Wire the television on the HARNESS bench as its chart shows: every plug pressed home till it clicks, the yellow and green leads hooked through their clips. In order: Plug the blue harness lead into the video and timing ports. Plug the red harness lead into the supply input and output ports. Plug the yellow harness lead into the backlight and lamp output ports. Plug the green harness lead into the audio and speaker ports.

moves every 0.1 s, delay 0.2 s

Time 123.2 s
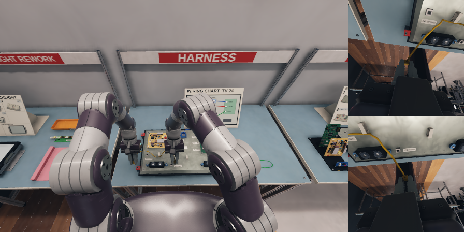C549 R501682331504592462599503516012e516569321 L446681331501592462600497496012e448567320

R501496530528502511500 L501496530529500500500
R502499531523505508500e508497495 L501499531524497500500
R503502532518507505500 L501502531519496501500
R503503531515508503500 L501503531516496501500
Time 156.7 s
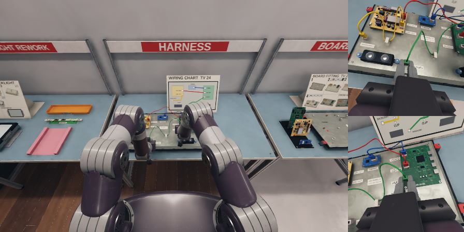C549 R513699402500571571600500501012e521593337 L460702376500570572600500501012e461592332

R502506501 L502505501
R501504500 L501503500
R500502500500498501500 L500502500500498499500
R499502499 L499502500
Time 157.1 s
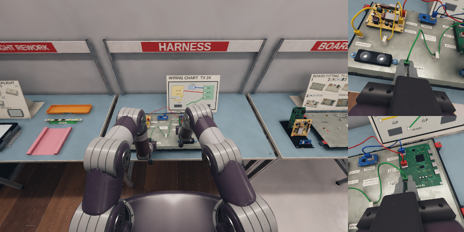C549 R514702403499570571600500501012e521597338 L461705377500569572600500501012e461596333

R500502498500501500500 L499502499500501500500
R501502497500504500500 L500502498500504500500
R502502497500501500500 L501503497500501500500
R502503498499497500500 L502503497499497500500
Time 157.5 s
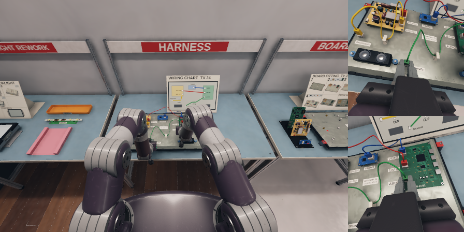C549 R514703403498570572600500502012e522598339 L461706378500569573600499501012e461597334

R503503498499498500500 L502503498499498501500
R502504498499502500500 L501504499499502500500
hold
R500505498 L500505498498501500500
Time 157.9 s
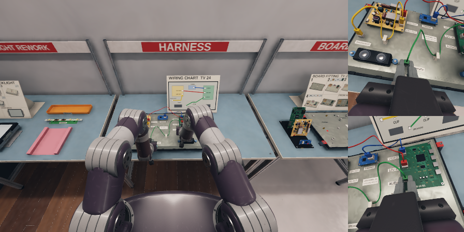C549 R515703403497569572600501503012e523598339 L461706378498568573600500502012e462597334

R500505498498499500500
L500504498498499500500
R501504498
hold
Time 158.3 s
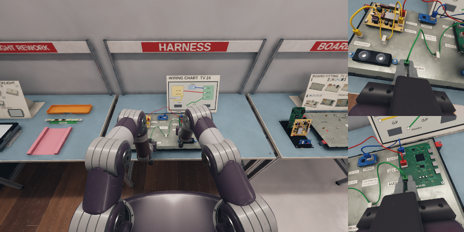C549 R514704404499569573600501501012e522599339 L461706378500568574600500501012e461598334

L500504498
R501506498 L500506498
R501508497 L500508498
R501508497 L500509498
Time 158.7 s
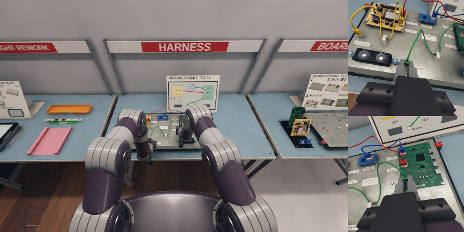C549 R514704404498569572600501502012e522599339 L461706378500568573600499501012e461598334

R501509498
hold
R501505497
R501504498 L500504498
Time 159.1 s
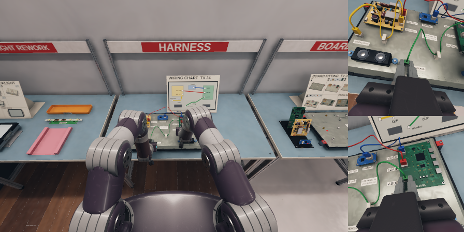C549 R514705404498569573600501502012e522600339 L461707378499568574600499501012e461599334

R501502498 L501503498
R501500498 L501501499
R501499498 L501499499
R501498499
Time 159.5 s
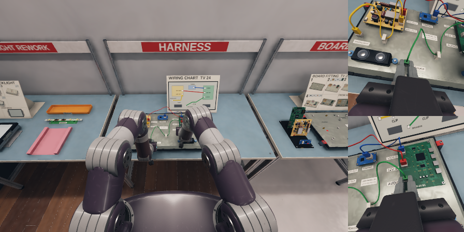C549 R515705404498569572600500502012e522599339 L461707378499568573600499502012e462599334

hold
hold
R501498498501500500510 L501498499500501500510
hold
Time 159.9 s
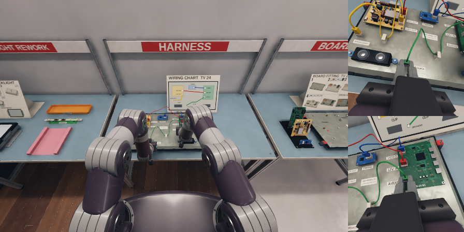C549 R515705403498570571600501502012e522599338 L461707377499569572600499501012e462598333

L500499499
R500499499
R500499499 L500499499
R500499498 L500498498
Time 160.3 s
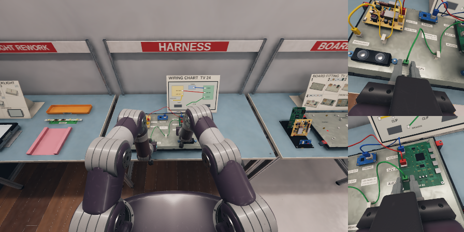C549 R515704403498570572600501502022e522598338 L461707377500569572600499501022e461598333

R500497496 L500496496
R500493493 L500494493
R501490489 L501491489
R501486487 L501487486
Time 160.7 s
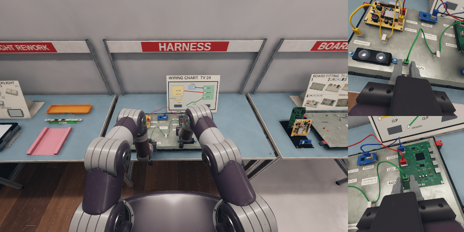C549 R515704402498570572600500502022e522598338 L461706376500569572600499501022e461597333

R500485487 L500486487
R500484490 L500487491
R501479491499501499500 L500484494
R503469487 L501475493499499500500
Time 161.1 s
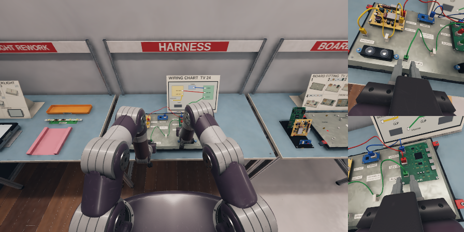C549 R515698397498570572600501502022e521592337 L461701371500569572600499501022e462592332

R509463477499501500511 L500467489498498500511
R519463464499501500500 L499460486
R527466456498501500512 L497458484498499501512
R531469453497500500500 L495459482
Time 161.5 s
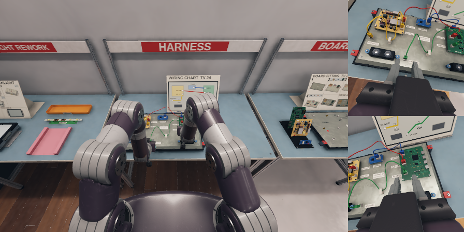C549 R517685389499571571600500501033e522579332 L461690368499570571600499502033e462582328

R531470454497500500505 L493462480498500500505
R531469455497500500500 L491464480498501500500
R529470458 L490468481498501500500
R526473462e522472471 L492471483498500500500e493482487
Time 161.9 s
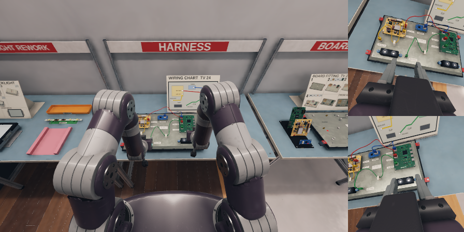C549 R529672370499573568600501501050e529562325 L459673360499572569600500502050e460564319

R520480470499500499500e518480471 L493477486498500500500
R515487480e513487477 L496484491
R509493488 L497491495
hold
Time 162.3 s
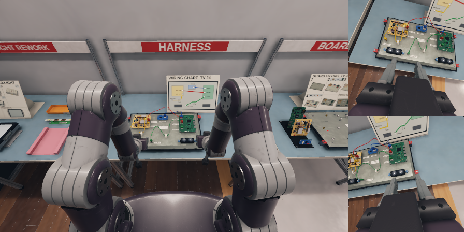C549 R538661356499574567600500501050e539550314 L456662354499574567600500501050e456551311

hold
hold
hold
hold
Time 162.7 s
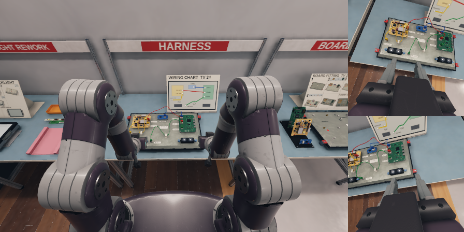C549 R540660355499574567600500501050e541548310 L455660354499574567600500501050e455548308

hold
hold
L500499499
hold
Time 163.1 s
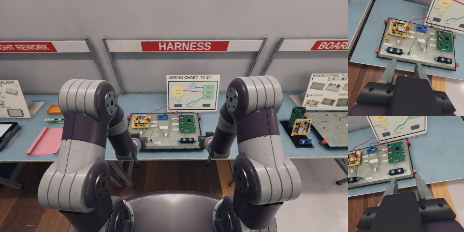C549 R540660355499574567600500501050e541548310 L455660354499574567600500501050e455548308

hold
hold
hold
hold
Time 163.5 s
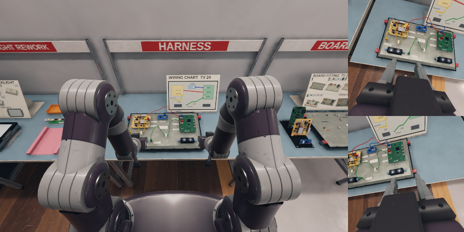C549 R540660355499574567600500501050e541548310 L455660354499574567600500501050e455548308

hold
hold
hold
hold
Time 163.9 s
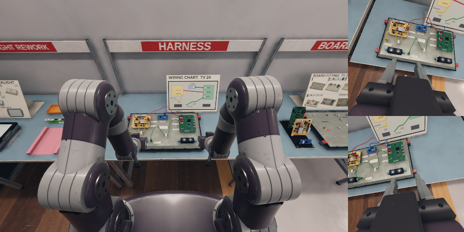C549 R540660355499574567600500501050e541548310 L455660354499574567600500501050e455548308

done
